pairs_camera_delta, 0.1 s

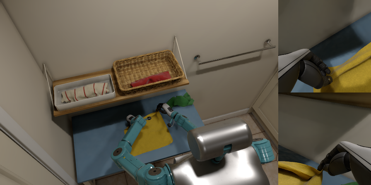R 141 130 1585, -61 15 78, -27 -96 -3, 0, tips 9 51 121, 20 40 122, 3 57 129. L -49 237 1537, 3 61 79, 66 58 -47, 7, tips 15 -34 124, 21 -55 126, 4 -58 125. Base. Camera 1386, -3 -61 -79

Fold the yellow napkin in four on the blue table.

R: position x=+0 y=+0 z=+0 thumb thumb_x=+11 thumb_y=+28 thumb_z=-17 index index_x=-2 index_y=-16 index_z=-10 middle middle_x=+2 middle_y=-21 middle_z=-11 | L: position x=+0 y=+0 z=+0 grip=-7 thumb thumb_x=+0 thumb_y=-4 thumb_z=+0 index index_x=+0 index_y=+4 index_z=+0 middle middle_x=+0 middle_y=+5 middle_z=+0 | base forward=+0 left=+0 turn_left=+0.0
